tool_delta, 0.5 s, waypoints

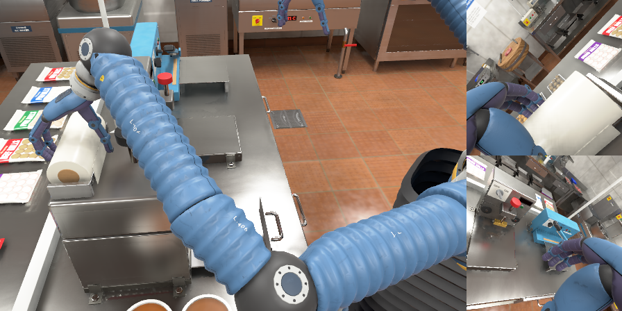R 199 382 1055, 0 100 0, -84 0 55, 116, tips 15 -27 139, 23 111 142, 6 111 142, -11 112 137. L -322 484 624, 0 100 -1, 100 0 8, 101, tips 15 16 142, 23 -99 142, 6 -100 143, -10 -100 138. Camera 1637, 0 63 78, 100 0 0

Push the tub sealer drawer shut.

R575442584500500463500 L499510411500501498503t500503500i500497500m500498500r500498500
